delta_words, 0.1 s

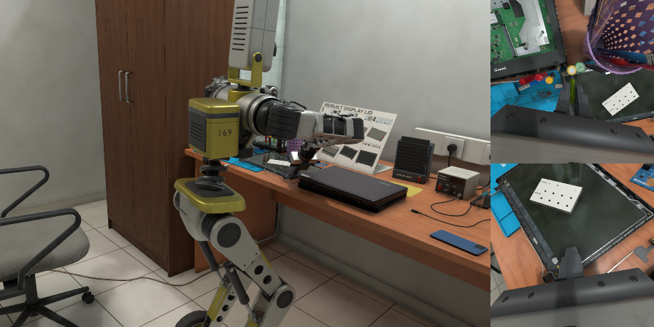R 241 548 1727, -20 77 61, 95 1 30, 0. L 162 451 2035, 14 99 5, 32 0 -95, 10. Base. Camera 1320, 1 29 96, 100 -4 0

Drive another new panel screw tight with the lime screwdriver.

R down 2 tipaway 0 L down 3 close 10
